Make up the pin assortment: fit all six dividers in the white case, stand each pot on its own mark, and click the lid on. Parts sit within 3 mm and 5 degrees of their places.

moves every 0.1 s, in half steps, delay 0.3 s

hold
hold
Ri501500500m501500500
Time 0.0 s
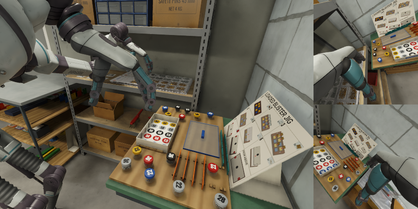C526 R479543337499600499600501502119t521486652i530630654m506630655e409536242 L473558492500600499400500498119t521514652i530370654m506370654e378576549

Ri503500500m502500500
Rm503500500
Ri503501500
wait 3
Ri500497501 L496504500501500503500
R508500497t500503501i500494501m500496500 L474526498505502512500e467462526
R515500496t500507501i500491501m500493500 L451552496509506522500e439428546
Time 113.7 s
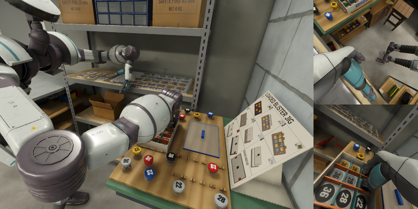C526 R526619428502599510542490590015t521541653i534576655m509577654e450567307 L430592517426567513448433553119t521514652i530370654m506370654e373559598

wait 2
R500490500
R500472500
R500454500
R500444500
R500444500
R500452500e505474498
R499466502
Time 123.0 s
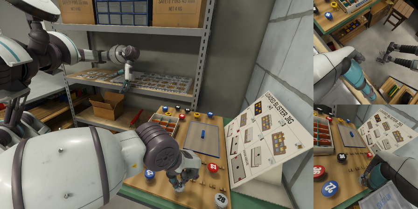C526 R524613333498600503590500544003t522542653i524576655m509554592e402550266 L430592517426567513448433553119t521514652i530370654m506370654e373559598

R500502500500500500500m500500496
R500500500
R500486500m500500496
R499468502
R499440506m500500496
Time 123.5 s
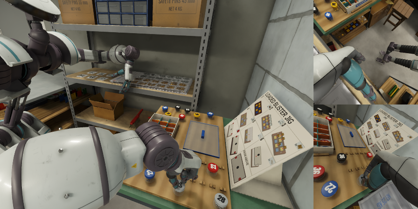C526 R524613333498600504590500544002t522542653i524576655m509554585e402550266 L430592517426567513448433553119t521514652i530370654m506370654e373559598

R499424520e506480501
R499432551m500501497e524484510
R500456585e540494518
R500482607e554508527
R502494613e558512531
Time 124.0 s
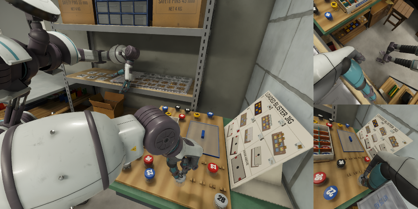C526 R524601335498600504590500544002t521542653i524576655m509554581e402548266 L430591517426567513448433553119t521514652i530370654m506370654e373559598

R499500614e561510535
R497500613e562510538
R499498614e563510540
R498500615
R499502614
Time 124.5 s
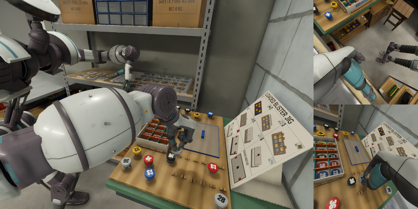C526 R524597362498600503590501544003t521542653i524576655m509555579e415549272 L430592517426567513448433553119t521514652i530370654m506370654e373559598

R499498614
R499500614e568510561
R499500614e568506565
R499500609e564506565
R498502602e557510564
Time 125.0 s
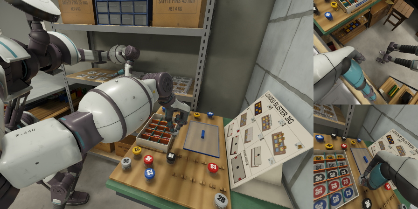C526 R525597391498600503590501544003t521542653i524576655m509555579e432552284 L430592517426567513448433553119t521514652i530370654m506370654e373559598

R498504589e550510561
R501508574e539508551
R499514555
R499518538
R499514520
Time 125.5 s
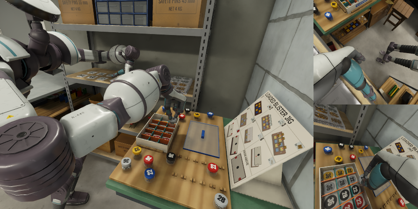C526 R525598416498600503590501544003t521542653i524576655m509555579e447554300 L430592517426567513448433553119t521514652i530370654m506370654e373559598

hold
hold
hold
hold
R498520499
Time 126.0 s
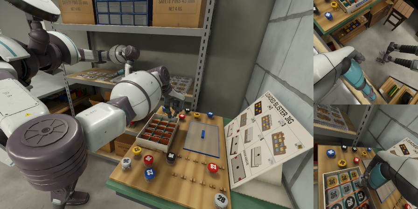C526 R525600423498600504590500544003t521542653i524576655m509555579e452556306 L430592517426567513448433553119t521514652i530370654m506370654e373559598

R498538499
R498550499
R500542500
R500536500
R500524500
R500514500
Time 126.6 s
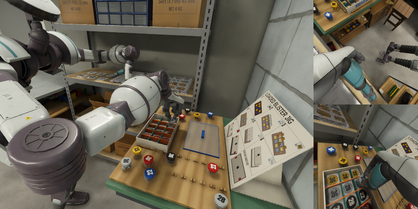C526 R525606423498600504590500544003t521542653i524576655m509555579e451559306 L430592517426567512448433553119t521514652i530370654m506370654e373559598

hold
hold
hold
Rt501509498i501491498m500501501
Rt500504499i500496499m500500505
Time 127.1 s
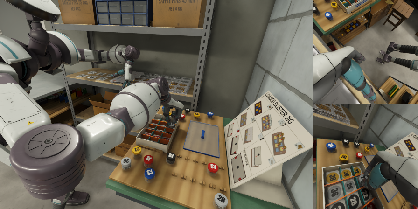C526 R525612423498600504590500545003t521542653i524576655m509555579e450562306 L430592517426567513448433553119t521514652i530370654m506370654e373559598

Rt500498500i500501500m500499512
Rt500496500i500503500m500500508
Rt500495500m500500504
Rt500497500m500500503
Rm500500503
hold
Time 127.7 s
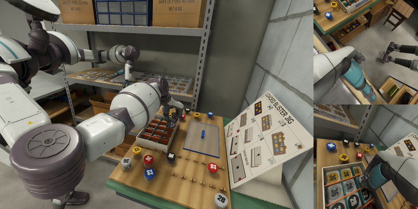C526 R525612423498600504590500545006t521540653i524577655m509554589e450562306 L430592517426567513448433553119t521514652i530370654m506370654e373559598

Rm500500502
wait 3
R500498500
R500496500
R499482502e504484500
R500464509
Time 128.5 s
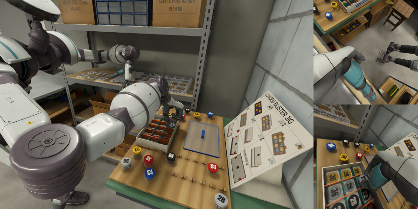C526 R525612423498600504590500545008t521538653i524579655m509554592e450562306 L430592517426567513448433553119t521514652i530370654m506370654e373559598

R502454532
R502460568
R502476590e548490573
R504492596
R504500582
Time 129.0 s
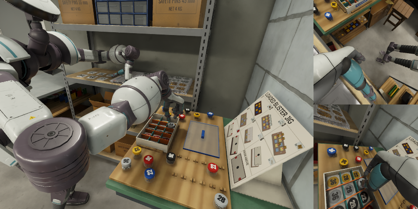C526 R525605427498600504590500545008t521538653i524579655m509554592e452559308 L430591517426567513448433553119t521514652i530370654m506370654e373559598

R501502565
R500500540
R500500518
R500500504
hold
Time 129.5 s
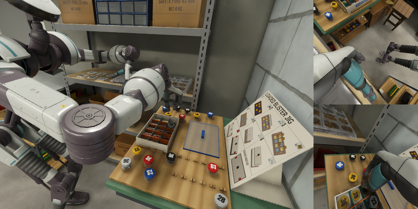C526 R526603447498600503590501545008t521538653i524579655m509554593e462559324 L430592517426567513448433553119t521514652i530370654m506370654e373559598

hold
R493512514t500498500i499502500
R486526529
R483540534e506516523
R487540530
R491536518
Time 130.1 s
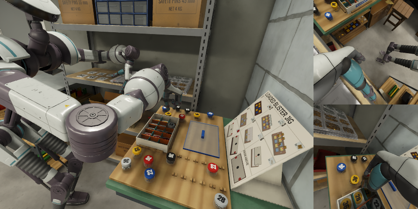C526 R525604450498600504590500545009t521537653i523579655m509554593e463560327 L430592517426567513448433553119t521514652i530370654m506370654e373559598

R495530506
R498516499
R501506498
hold
hold
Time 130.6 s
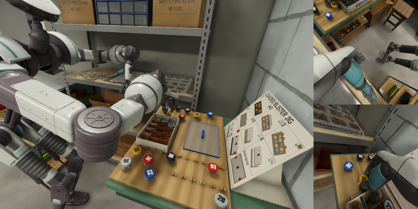C526 R523613455498600504590500545011t521536653i523580655m509554593e464564331 L430592517426567513448433553119t521514652i530370654m506370654e373559598

hold
Rt500504500i501495500
Rt500505500i501494500
Rt500505500i501494500
Rt500505500i501493500
Rt500504500i501494500
Rt500499500
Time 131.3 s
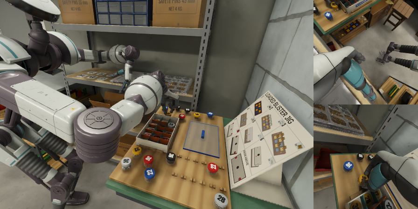C526 R523613455498600504590500545007t521538653i524578655m509554593e464565331 L430592517426567513448433553119t521514652i530370654m506370654e373559598

Rt500503499i500495498
Rt501507498i501492497m500500497
Rt501511497i501491496m500499496
hold
Rm500500496
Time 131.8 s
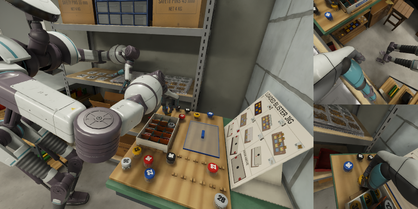C526 R523613455498600504590500545003t521539654i524572656m509554593e464565331 L430592517426567513448433553119t521514652i530370654m506370654e373559598

Rm500500496
Rm500500496
Rm500500496
R500494500
R500478500m500500496
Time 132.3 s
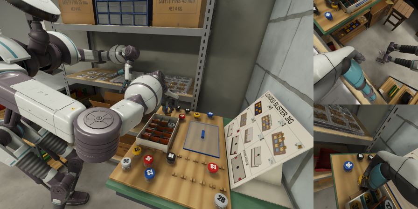C526 R523613455498600504590500545003t521540654i524573655m509554587e464565331 L430592517426567513448433553119t521514652i530370654m506370654e373559598

R496452498t501509498i502491498
R491428496t500506498i501494498m500501497e506460492
R473426482t500505499i501495499m500502500e500458478
R449444463m500501502e487472458
R435472452e477488444
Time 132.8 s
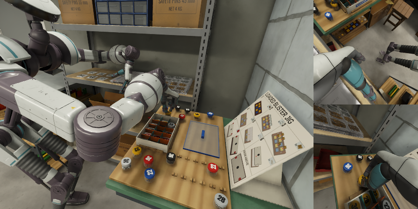C526 R523609455498600504590500545003t522540654i524573655m509554581e465563331 L430592517426567513448433553119t521514652i530370654m506370654e373559598

R436492450t500506498i500494498e474498445
R446508460t501507498i501493498e476504454
R462520472t500508498i501492498m500500498
R479520485t500509497i501491497m500501498
R490514493t500506498i501494498
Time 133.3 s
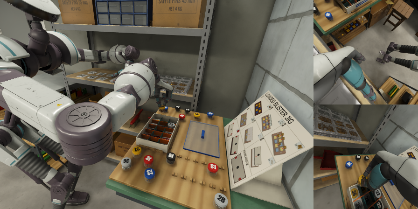C526 R511597446499600504590499544004t522540654i524573655m509555582e461557321 L430592517426567512448433553119t521514652i530370654m506370654e373559598

Rt500505499i501495499m500500501
Ri501495499
Rm500499502
R500502500m500500502
R502518501
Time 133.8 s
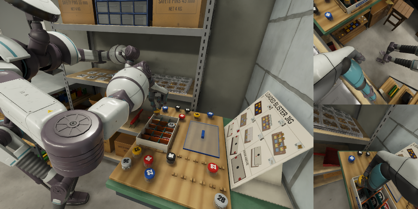C526 R505601442498600504590500544004t521539653i524573655m509556581e458559316 L430592517426567512448433553119t521514652i530370654m506370654e373559598

R501536503
R501546503
R500544500
R501536498e495512497
R501526498
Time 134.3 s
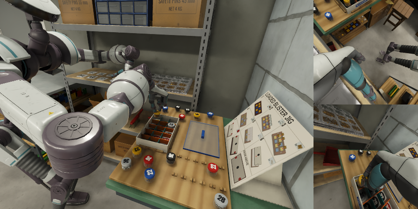C526 R505605443498600504590500545004t521540654i524573656m509555583e458561316 L430592517426567513448433553119t521514652i530370654m506370654e373559598

hold
R500506500
hold
hold
Rt500504499i500496498m500499501
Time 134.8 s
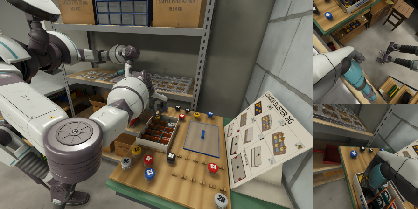C526 R505612442498600504590500545004t521540654i524573656m509555583e457564316 L430592517426567513448433553119t521514652i530370654m506370654e373559598

Rt500502499i500500499m500499505
Rt500499499i499504499m499500507
Rt500498500i499505500m499500506
Ri500505500m500499504
Ri500503500m500500503
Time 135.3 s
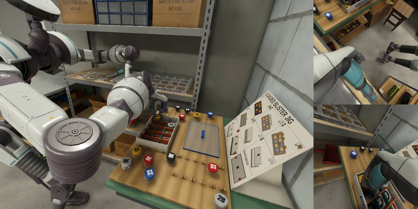C526 R505612442498600504590500545003t521540653i524574655m509554586e456564316 L430592517426567513448433553119t521514652i530370654m506370654e373559598

Ri500501500
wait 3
R500498500
R500496500
R501484503
R502468505
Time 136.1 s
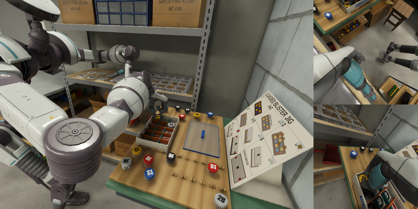C526 R505612442498600504590500545008t521538653i524578655m508554593e456564316 L430592517426567513448433553119t521514652i530370654m506370654e373559598

R512458521
R528460547
R543472571e541484574
R550486583e542484581
R548498578
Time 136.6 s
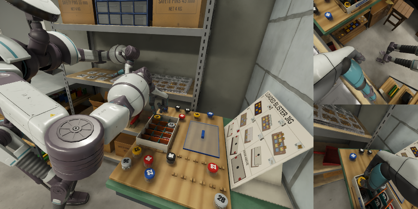C526 R506606444498600504590500545008t521538654i524578655m508554593e458562318 L430592517426567513448433553119t521514652i530370654m506370654e373559598

R544500569
R535500555
R529500546
R520500532
hold
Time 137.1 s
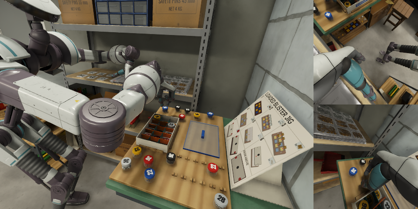C526 R518603462497600503589501545008t521538654i524578655m508554593e468559337 L430592518426567513448433553119t521514652i530370654m506370654e373559598

hold
hold
hold
R500502500
hold
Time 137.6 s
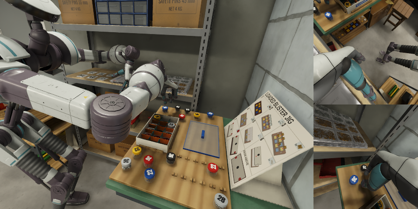C526 R522603469498600503590501545008t521538653i524578655m508554593e470560344 L430592518426567513448433553119t521514652i530370654m506370654e373559598

hold
hold
R493514514t500499500i500501500
R486528529t500498500i499502500
R482542536e504518529
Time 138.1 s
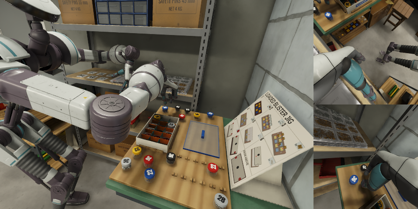C526 R522603469498600504590500545008t521538653i524578655m508554593e470560344 L430592517426567512448433553119t521514652i530370654m506370654e373559598

R487540530
R491536518
R495528506
R500516500
hold
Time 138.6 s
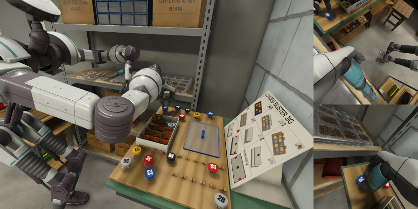C526 R519611475498600503590500545011t521536654i523580655m508555593e470563348 L430592518426567513448433553119t521514652i530370654m506370654e373559598

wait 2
Rt500505500i500496500
Rt500506500i500495500
Rt500506500
Rt500506500i501494500
Rt500506500i501494500
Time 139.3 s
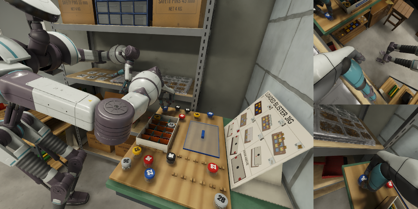C526 R519613475498600504590500545011t521536654i523580655m508555593e470565349 L430592517426567513448433553119t521514652i530370654m506370654e373559598

Rt500501500i501494500
Rt500504499i500497499
Rt501508497i501494497m500500498
Rt501512496i501491496m500499496
Ri502489496
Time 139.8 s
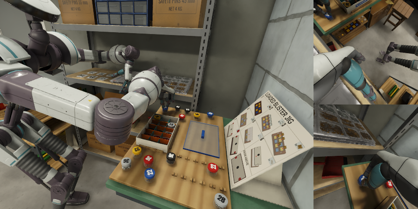C526 R519613475498600504590500545003t521541654i524574656m508555593e470565349 L430592517426567513448433553119t521514652i530370654m506370654e373559598

Ri502489497m500500496
Rm500500496
Rm500500496
hold
R500494500m500500496
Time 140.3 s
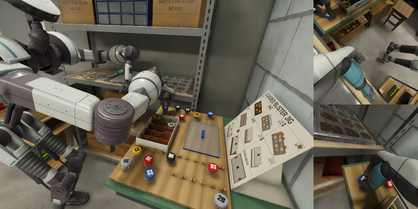C526 R519613475498600504590500545003t521541654i524574655m508554589e470565349 L430592517426567513448433553119t521514652i530370654m506370654e373559598

R500478500
R498452495t501510497i501490497m500500496
R495426484t501507498i501493498m500501497e505456485
R486424457i501494498m500501499e499456462
R473444424m500501501e486468426
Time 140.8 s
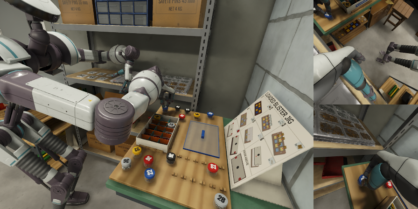C526 R519612475498600504590500545003t521541654i524575655m509554583e470565349 L430592517426567513448433553119t521514652i530370654m506370654e373559598

R462478396t501508498i501493498e471490401
R461490385t501509498i501491498e461496389
R461498385i501490497m500500499e454500390
R461500386t501510497i501489497m500500498e447498391
R460502388t501511497e441494390
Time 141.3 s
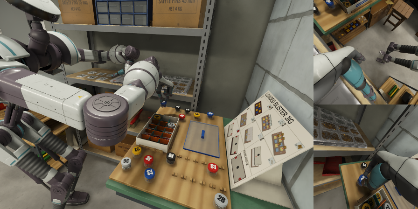C526 R514598462499600504590500544003t521541653i524575655m509555581e468557336 L430592518426567512448433553119t521514652i530370654m506370654e372559598

R459502386i502489497m500500498
R460504384
R460502384
R461502386e416484400
R461502391e412480407
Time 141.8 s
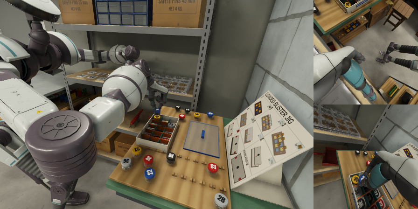C526 R503597434499600504590499545003t522542654i524575656m509555580e453557308 L430592517426567512448433553119t521514652i530370654m506370654e372559599

R465502400e414480417
R470506411i501490497e421486434
R477512430t501510497i501491497e433490446
R484518452t500507498i500494498
R490518470t500506498m500500502
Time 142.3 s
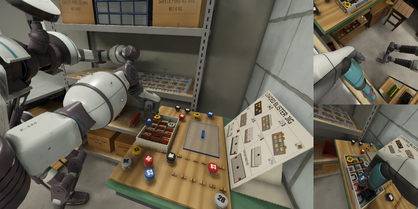C526 R493597407499600504590499545003t522541654i524575656m509555579e432554284 L430592517427567512448433553119t521514652i530370654m506370654e372559598

Rm500500503
Rm500500504
hold
hold
hold
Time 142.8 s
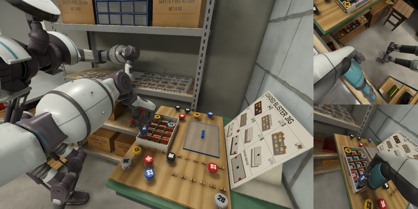C526 R489601395498600504590500545003t521541653i524575655m509555580e420553276 L430592517426567512448433553119t521514652i530370654m506370654e373559598

hold
hold
R500498500
hold
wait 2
R500518500
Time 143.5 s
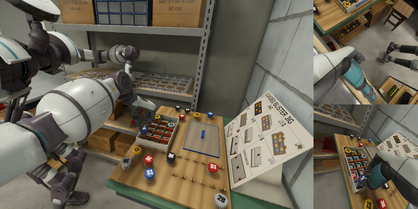C526 R489600395498600504590500545003t521541653i524575655m509555583e420553276 L430592517426567513448433553119t521514652i530370654m506370654e373559598

R498538499
R498550499
R501544498
R500534500
R500524500
R500514500
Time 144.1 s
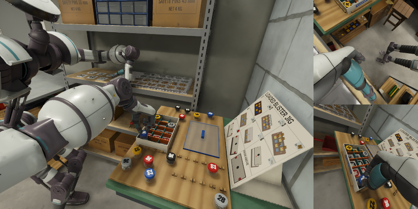C526 R489607395498600504590500545003t521541653i524575655m509555583e420555276 L430592517426567513448433553119t521514652i530370654m506370654e373559598

hold
hold
hold
Rt500505499i501495499m500499502
Rt500502499i500498499m500500503
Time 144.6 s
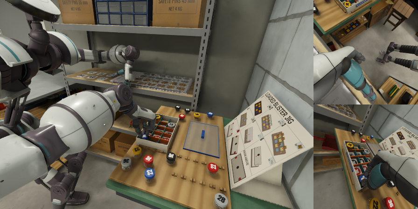C526 R489612395498600504590500545003t521541653i524575655m509555583e419558276 L430592517426567513448433553119t521514652i530370654m506370654e373559598

Rt500498500i500502500m500499508
Rt500497500i499504500
Rt500496500i500504500m500500506
Rt500498500
Rm500500502
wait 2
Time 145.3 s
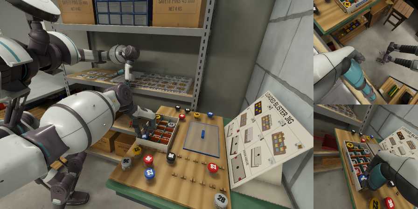C526 R489612395498600504590500545008t521538653i523578655m509554592e419558276 L430592517426567513448433553119t521514652i530370654m506370654e373559598

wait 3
R500498500
R500496500
R501486498
R500470496e500480496
R497460479
R495458451
R495468426
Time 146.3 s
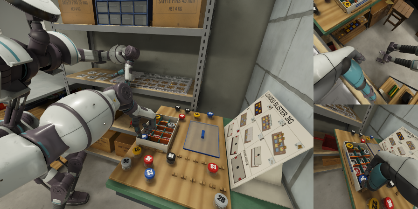C526 R489610395498600504590500545008t521538653i524579655m509554593e419557276 L430592517426567513448433553119t521514652i530370654m506370654e373559598

R495484411
R494498414
R495502424
R497500438
R498500450
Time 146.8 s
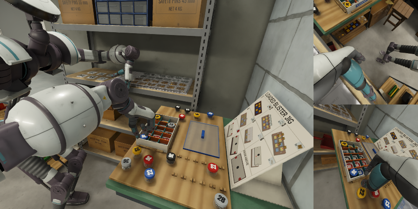C526 R488603380498600504590500544008t521538653i524579655m509554593e408550269 L430592517426567512448433553119t521514652i530370654m506370654e373559598

R497502465
hold
R500500496
hold
hold
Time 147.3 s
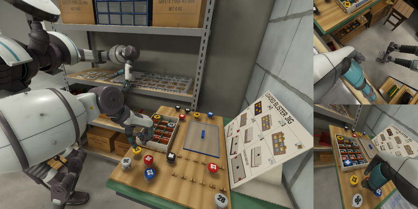C526 R487603367498600504590500545008t521538653i524579655m509554593e394546263 L430592517426567512448433553119t521514652i530370654m506370654e373559598

R493514514t500499500
R486528529t500498500i499501500e515506505
R482540536
R486540529
R489538517
